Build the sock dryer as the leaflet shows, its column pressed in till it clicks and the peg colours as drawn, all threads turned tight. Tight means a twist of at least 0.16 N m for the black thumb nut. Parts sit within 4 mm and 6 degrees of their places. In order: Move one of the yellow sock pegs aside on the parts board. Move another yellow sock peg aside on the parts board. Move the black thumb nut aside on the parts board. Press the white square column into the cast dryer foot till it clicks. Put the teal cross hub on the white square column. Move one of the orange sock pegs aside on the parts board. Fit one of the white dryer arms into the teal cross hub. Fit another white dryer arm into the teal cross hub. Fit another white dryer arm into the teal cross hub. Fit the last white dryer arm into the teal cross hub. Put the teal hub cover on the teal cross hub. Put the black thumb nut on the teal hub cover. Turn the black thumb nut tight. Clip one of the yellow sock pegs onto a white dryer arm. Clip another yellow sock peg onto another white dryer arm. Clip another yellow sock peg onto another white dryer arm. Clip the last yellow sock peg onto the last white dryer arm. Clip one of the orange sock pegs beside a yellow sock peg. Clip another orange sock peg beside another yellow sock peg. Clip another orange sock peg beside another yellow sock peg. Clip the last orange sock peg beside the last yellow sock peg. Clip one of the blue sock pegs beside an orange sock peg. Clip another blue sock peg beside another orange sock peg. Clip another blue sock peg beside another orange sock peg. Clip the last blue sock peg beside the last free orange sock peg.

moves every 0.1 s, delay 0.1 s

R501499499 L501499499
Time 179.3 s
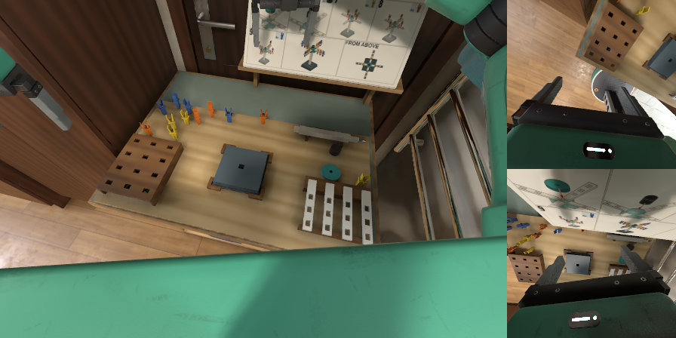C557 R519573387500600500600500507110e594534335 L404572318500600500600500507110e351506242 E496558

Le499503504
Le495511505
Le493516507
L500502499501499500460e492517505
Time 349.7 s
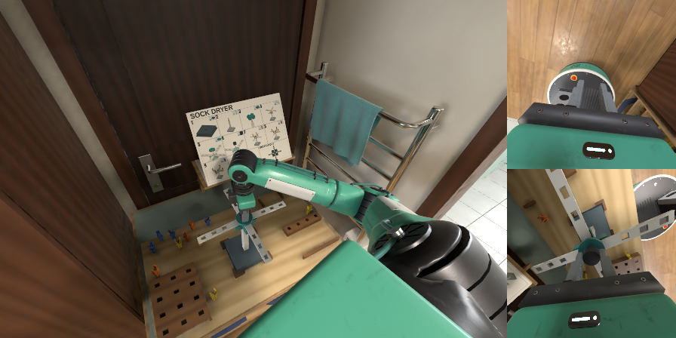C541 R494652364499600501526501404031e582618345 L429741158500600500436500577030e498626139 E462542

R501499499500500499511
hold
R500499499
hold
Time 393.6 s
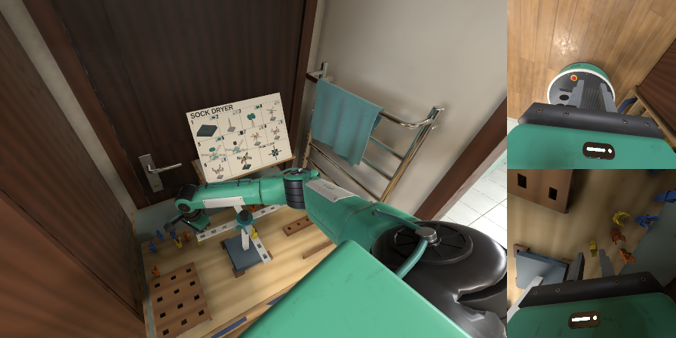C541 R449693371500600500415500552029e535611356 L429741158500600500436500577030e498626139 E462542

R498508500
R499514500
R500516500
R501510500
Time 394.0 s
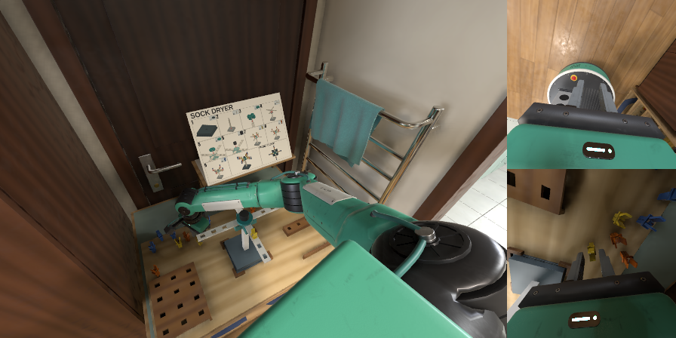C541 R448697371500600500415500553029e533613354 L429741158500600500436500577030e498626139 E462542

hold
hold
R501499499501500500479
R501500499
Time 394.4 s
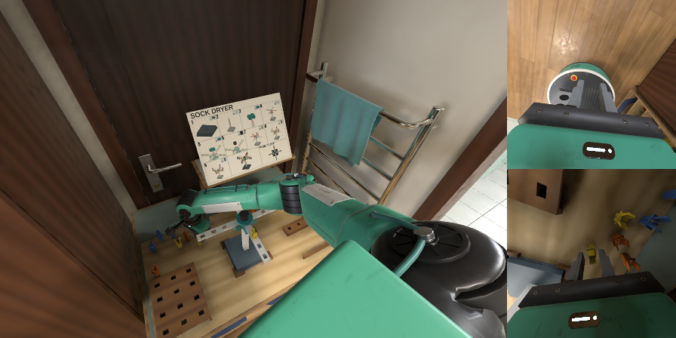C541 R448700371500600500415500553025e533614354 L430741158500600500436500577030e498626139 E462542

R500500499500500500500
hold
hold
hold
R501494499
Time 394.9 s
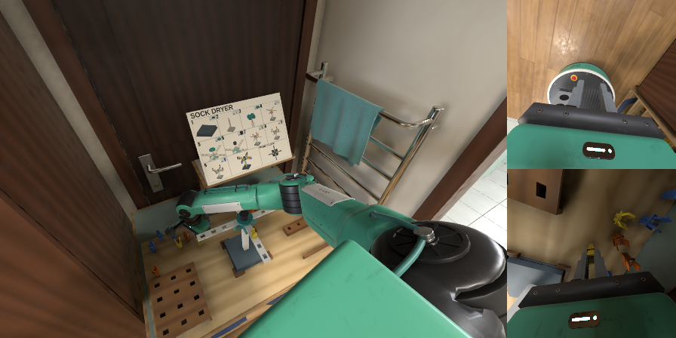C541 R448700371500600501415500553012e533614354 L429741158500600500436500577030e498626139 E462542

R501487499
R502476499500501500500
R503467498500502500500
R508460496500505500500e515483512
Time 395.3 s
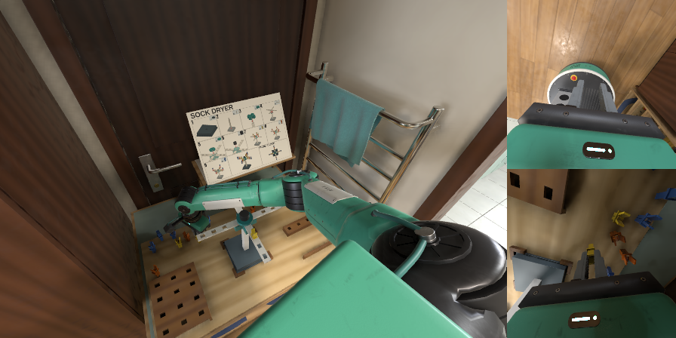C541 R448693371500600501416500554012e535612355 L430741158500600500436500577030e498626139 E462542

R513457493499508500500
R518451491499511500500
R521445489500514500500
R523442488500515500500
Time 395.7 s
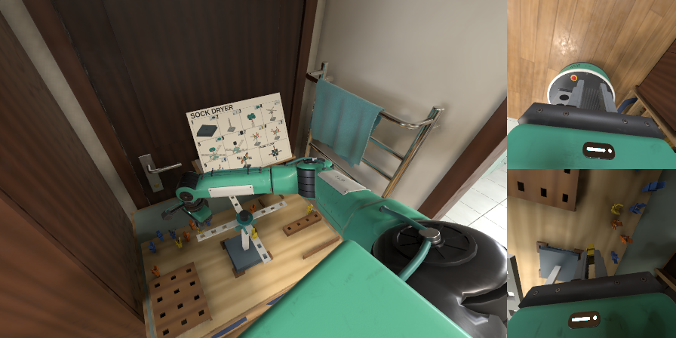C541 R454674368499600501424499565012e543605360 L430741158500600500436500577030e498626139 E462542

R523442488499515499500
R523445488499514499500
R524451488499514499500e522479507
R526464487499513499500e523484504
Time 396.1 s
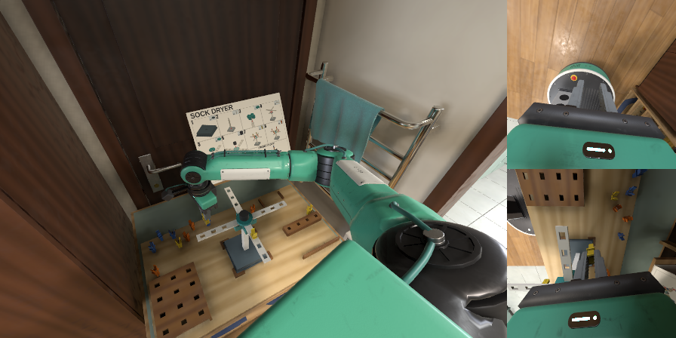C541 R464650363499600501439499579011e554597364 L429741158500600500436500577030e498626139 E462542

R527477486499511500500
R527491486499509500500
R524499487500507500500
R517501490500505499500
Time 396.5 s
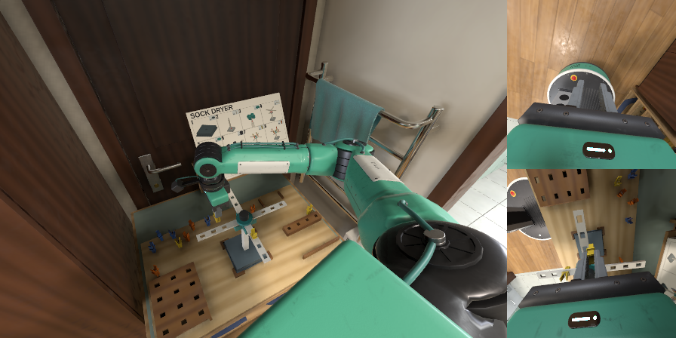C541 R475642358500600501452499588012e565593364 L429741158500600500436500577030e498626139 E462542

R510501493
R505500496500501500500
hold
hold
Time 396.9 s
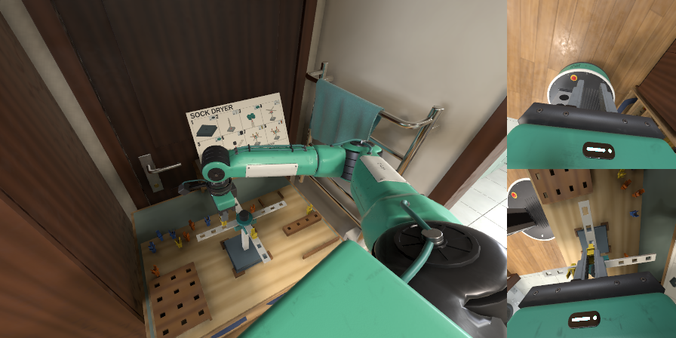C541 R479643356500600501455499590011e570593363 L429741158500600500436500577030e498626139 E462542

R500499499
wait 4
R499503499
R499507499499499499500
R499510499
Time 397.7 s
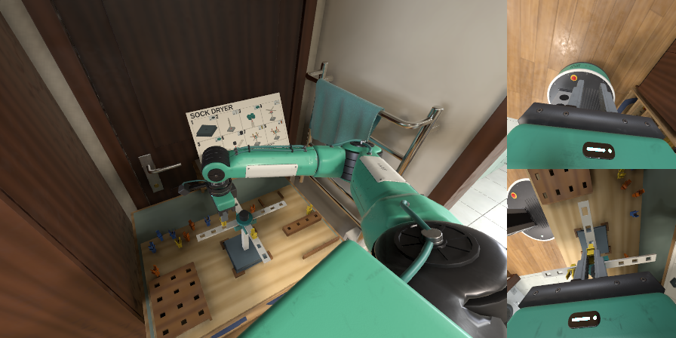C541 R478644356500600501455500589011e570593363 L429741158500600500436500577030e498626139 E462542

R500511499
R500514499
R501516499
R500516499
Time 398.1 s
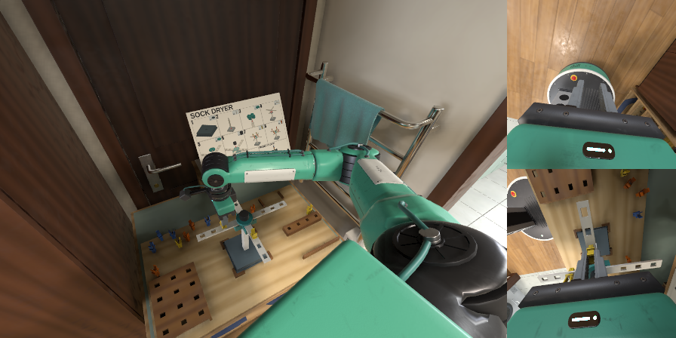C541 R478650356501600500455501589011e569595362 L429741158500600500436500577030e498626139 E462542

R500513498
R500507498
R500501499
hold
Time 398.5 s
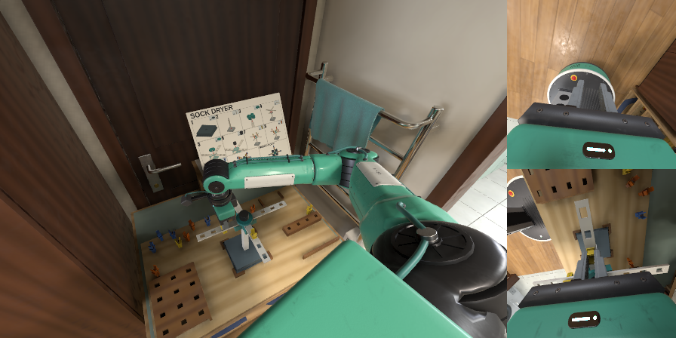C541 R478654356501600500455500589011e569597361 L429741158500600500436500577030e498626139 E462542

hold
R500500499500500500512
hold
hold
hold
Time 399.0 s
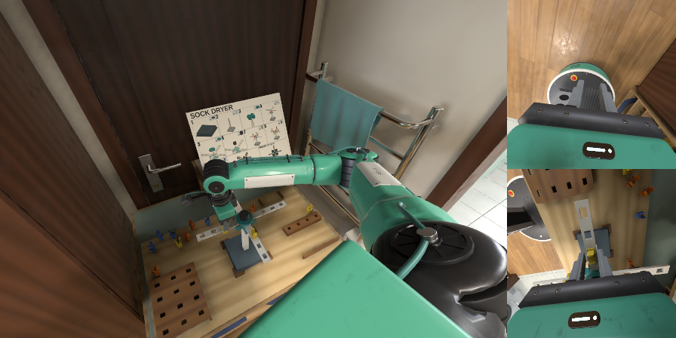C541 R478654356501600500454501589024e569597361 L429741158500600500436500577030e498626139 E462542

hold
R501499499
hold
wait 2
R500493499
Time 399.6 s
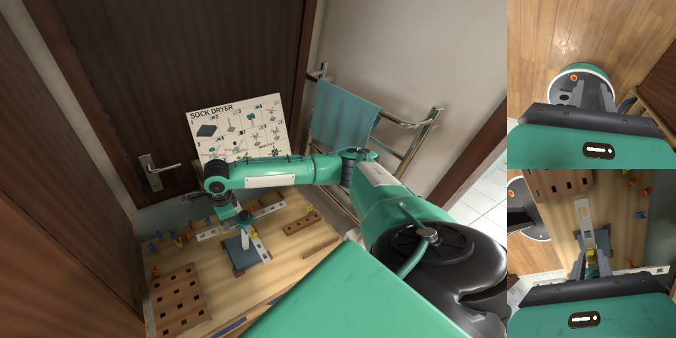C541 R478655356501600500454501589023e569597361 L429741158500600500436500577030e498626139 E462542

R499486499500500500505
R497479499
R492476500
R480480503
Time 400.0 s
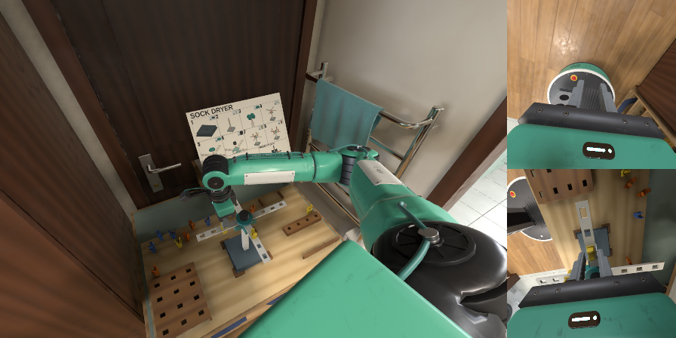C541 R478650356501600500455501589023e569596362 L429741158500600500436500577030e498626139 E462542

R468489506500501500500
R459499508
R454508510
R457523509501501500500e458509498
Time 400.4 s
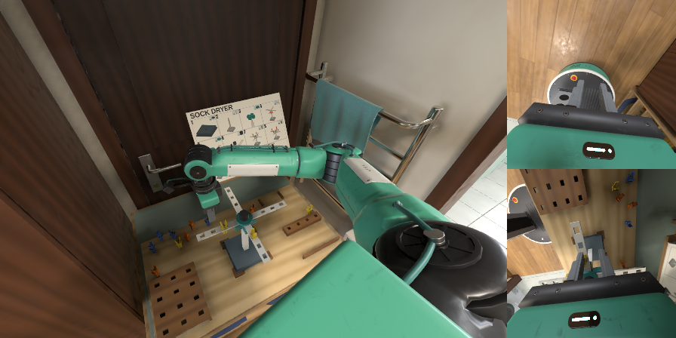C541 R465645359501600499455501590028e556596364 L429741158500600500436500577030e498626139 E462542

R461536507501501501500e462513494
R464546506501501501500e465518490
R466552507e465520487
R466555507501501501500
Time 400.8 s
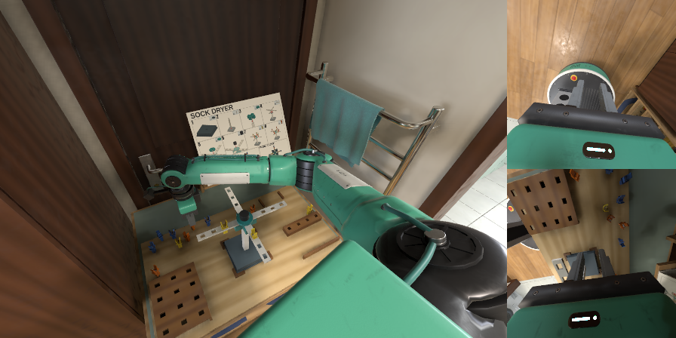C541 R448659363501600499457501590028e539601362 L429741158500600500436500577030e498626139 E462542

R467555507
R469552506500501501500
R473545505501501501500
R481533503501501501500
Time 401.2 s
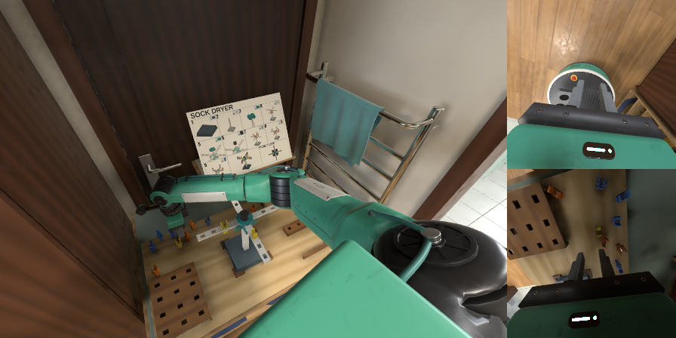C541 R434682366501600499458501591028e523610354 L430741158500600500436500577030e498626139 E462542

R489521502
R496510502
hold
hold
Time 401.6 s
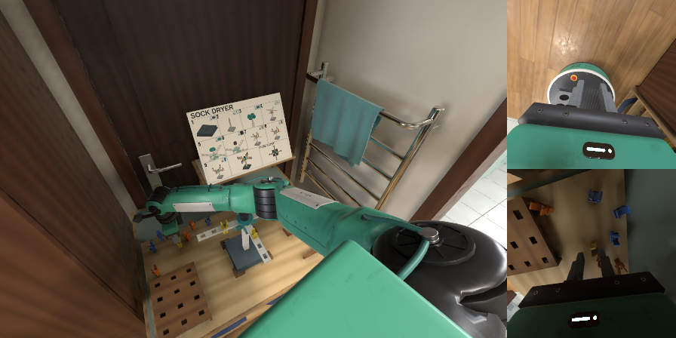C541 R428692367500600499458501591028e514613349 L430741158500600500436500577030e499626139 E462542

hold
hold
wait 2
R501501500
R501503501
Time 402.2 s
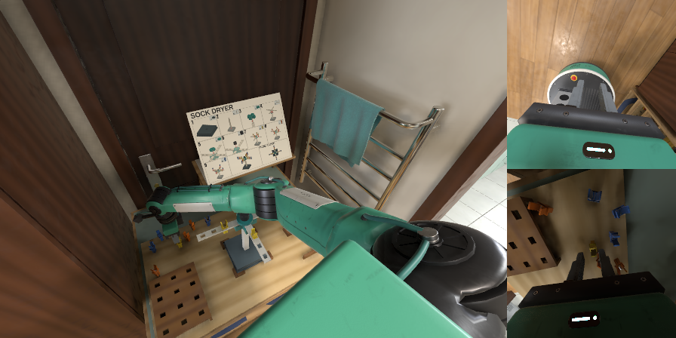C541 R427692368500600500458500591028e514613349 L430741158500600500436500577030e498626139 E462542

R501506501500499500500
R501509501
R501514501
R501516500
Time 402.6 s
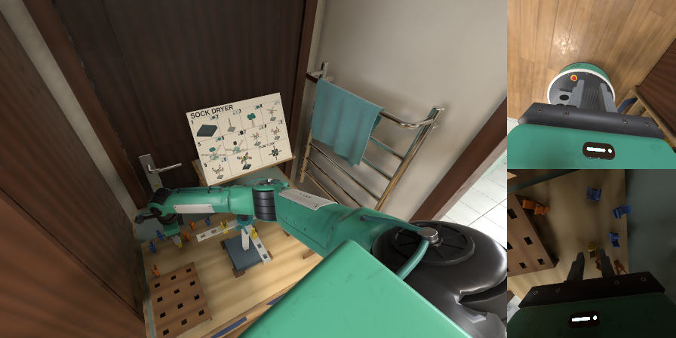C541 R428695368500600500458500591028e514614348 L430741158500600500436500577030e498626139 E462542

R501511500
hold
hold
R501499499501500500479
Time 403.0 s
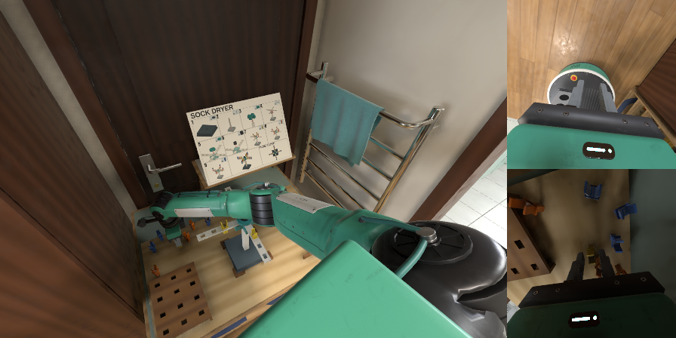C541 R428700369500600500458500591028e512615346 L430741158500600500436500577030e498626139 E462542

hold
R501500499
hold
hold
hold
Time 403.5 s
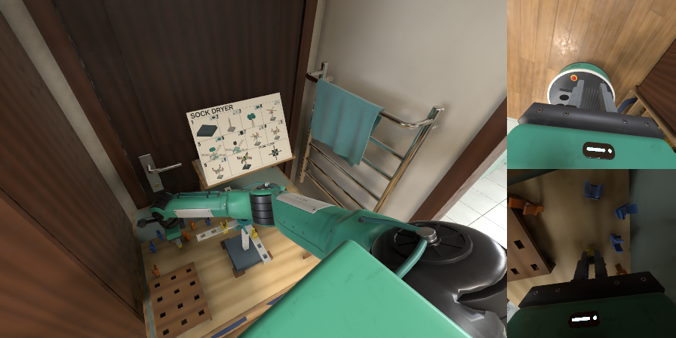C541 R428700369500600500458500591011e512615346 L430741158500600500436500577030e498626139 E462542

R501493500
R501485500
R503473500500502500500e509489512
R507465501500506500500e514487515
R516459503499514500500e524488517
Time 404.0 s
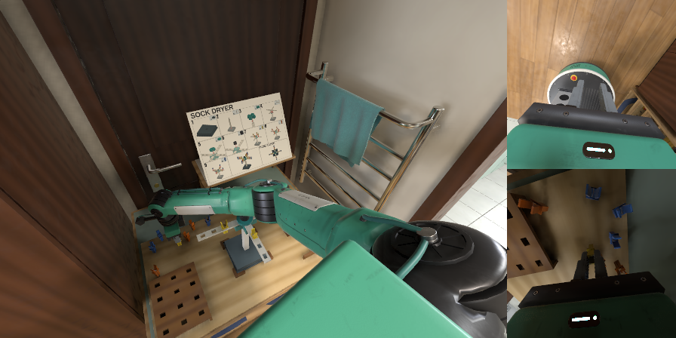C541 R428694369500600501459499591011e515613348 L430741158500600500436500577030e498626139 E462542

R525457504499522500500e532489517
R533452506499528500500
R538447507499533500500
R539446507499535500500
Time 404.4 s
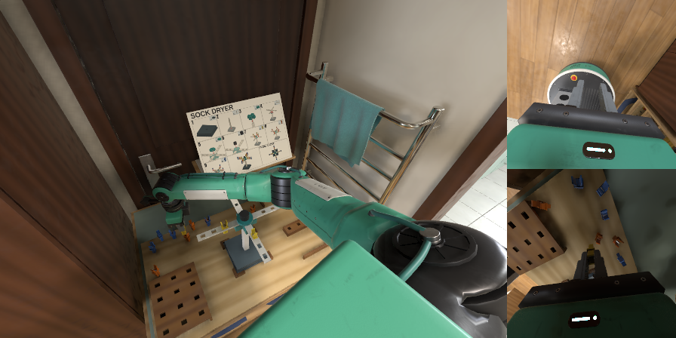C541 R438676370500600501487499599011e528608356 L430741158500600500436500577030e498626139 E462542

R539445507499535499500
R540447507499535499500
R541451507499535499500e537484509
R545462508499535499500
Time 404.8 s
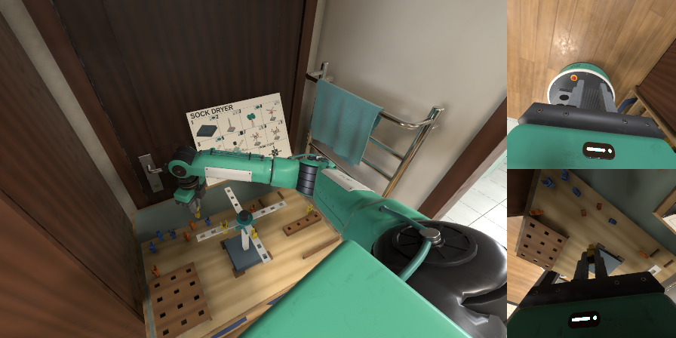C541 R454653374500600500538500593011e545603361 L429741158500600500436500577030e498626139 E462542

R550474510500534499500
R554488511500532500500
R552498510499529500500
R539502507499521500500
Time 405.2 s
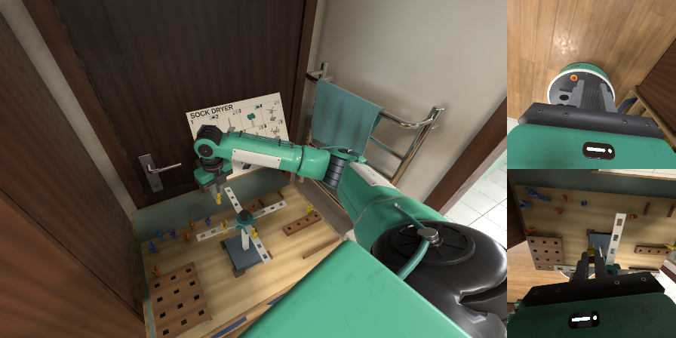C541 R474641378500600501577500563011e564599362 L429741158500600500436500577030e498626139 E462542

R524501504500513499500
R510500501500506499500
R502500499500502500500
hold
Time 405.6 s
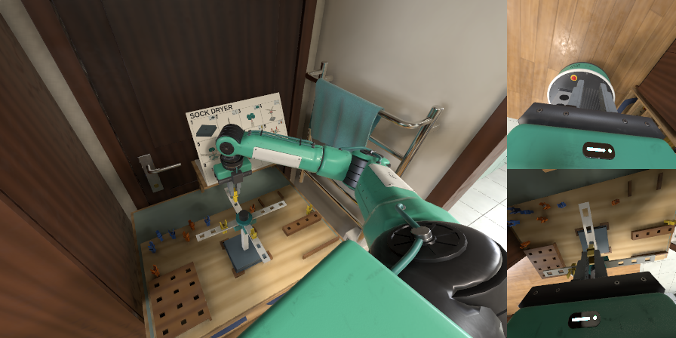C541 R486642380500600500589500545011e574598359 L429741158500600500436500577030e497626139 E462542

hold
hold
hold
hold
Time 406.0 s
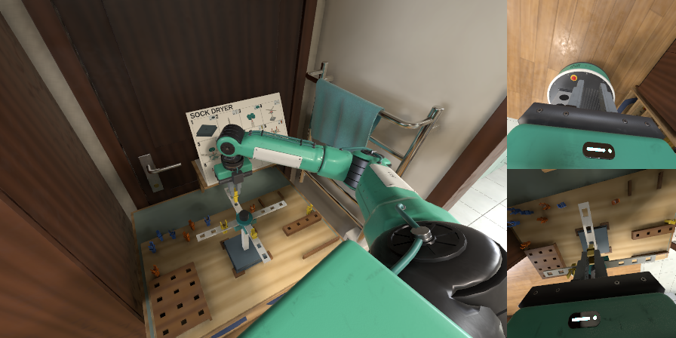C541 R486642380500600500590500544011e575598359 L429741158500600500436500577030e498626139 E462542

hold
hold
hold
R500498498
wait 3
R500499499
hold
hold
R500504499
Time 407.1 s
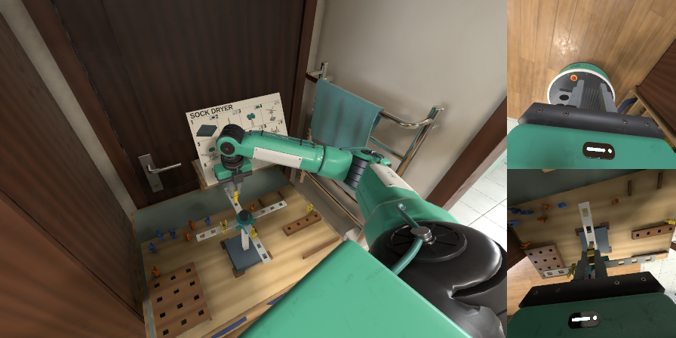C541 R486642380500600500590500545011e575598359 L429741158500600500436500577030e498626139 E462542

R500509499501499500500
R501512498
R501511498
R500514499
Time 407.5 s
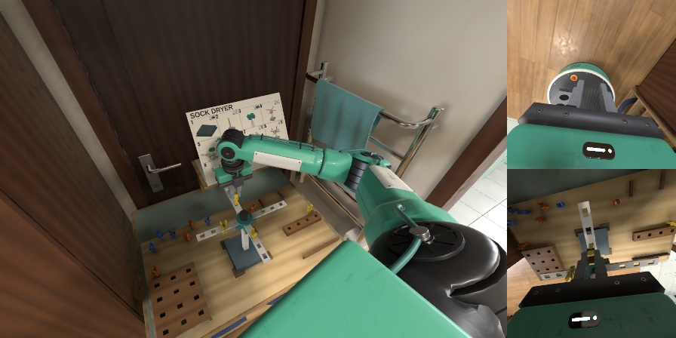C541 R486646380500600501589500545011e575599359 L429741158500600500436500577030e498626139 E462542

R500517499
R500516499
R500512499
R500506498
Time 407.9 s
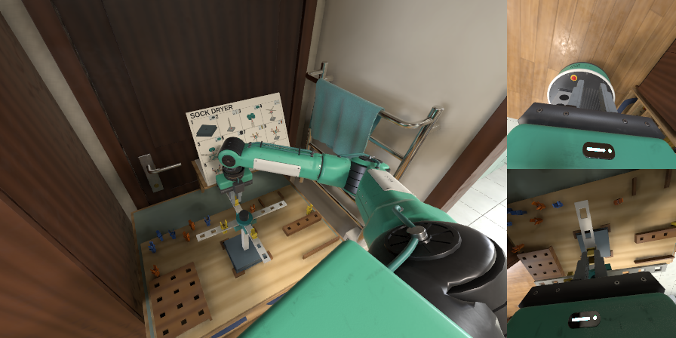C541 R486653380500600501589499545011e575602358 L429741158500600500436500577030e498626139 E462542

R500501498
hold
hold
R500501498500499500512
hold
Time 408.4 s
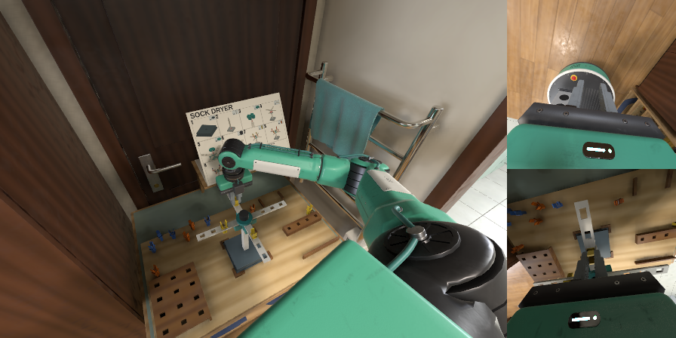C541 R486654380500600501589499545011e575602358 L429741158500600500436500577030e498626139 E462542

R500500499500500500500
hold
hold
hold
R500493498
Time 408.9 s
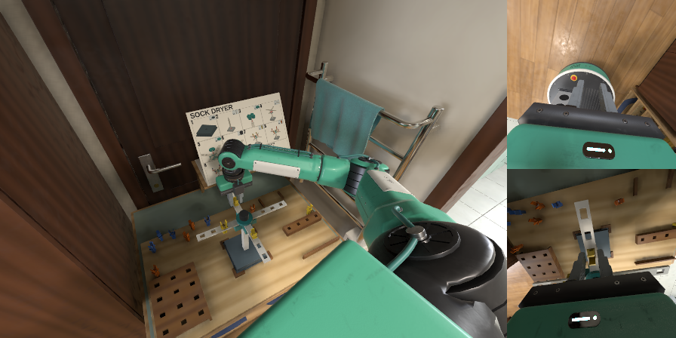C541 R486654380500600501589499546023e575602357 L429741158500600500436500577030e498626139 E462542

R501487499
R503480500500501500500
R507476501500504500505
R520480506500509500500e516485501
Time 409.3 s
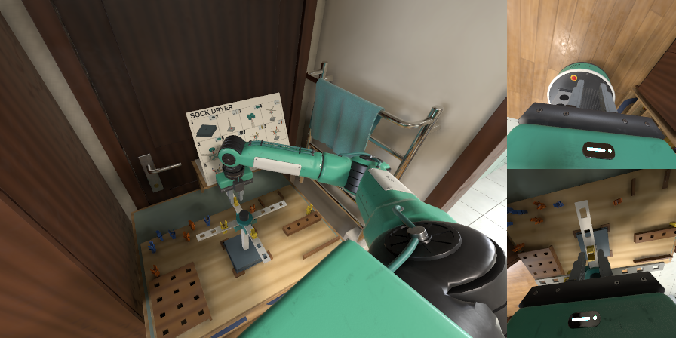C541 R486651380500600501589499546023e576601358 L429741158500600500436500577030e498626139 E462542

R533489511500514500500
R546494517500519500500
R554497520499523500500
R556502521500526500500
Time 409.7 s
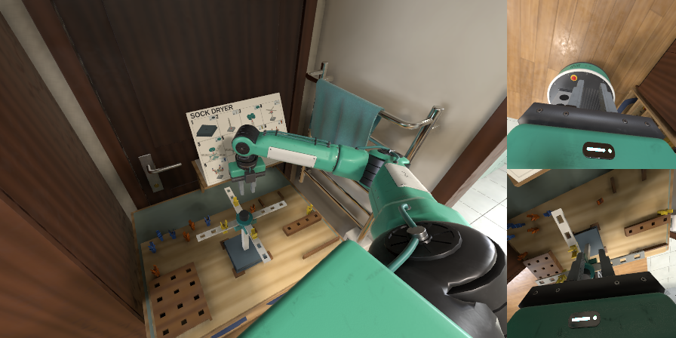C541 R499644385500600501596499527028e587595356 L429741158500600500436500577030e498626139 E462542

R553510519500526500500
R548521517500525500500
R545532516500526500500
R543539516500526500500
